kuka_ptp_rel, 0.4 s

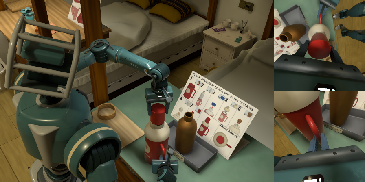R joints -16 38 -7 117 70 -41 -43, 405 -185 108, 57 64 -51, 75 -67 0, 12. L joints 103 -3 -94 74 -77 89 -44, 437 -98 324, 0 -1 -100, -85 52 -1, 67. Torso joints 489. Base. Camera -194 -727 1156, 49 60 -63, 77 -63 0

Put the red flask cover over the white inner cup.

R: GRIP(0.0)
L: PTP_REL {A1 -1.17, A2 0.24, A3 -0.11, A4 -0.03, A5 -0.76, A6 -0.55, A7 -5.42}
L: GRIP(56.6)
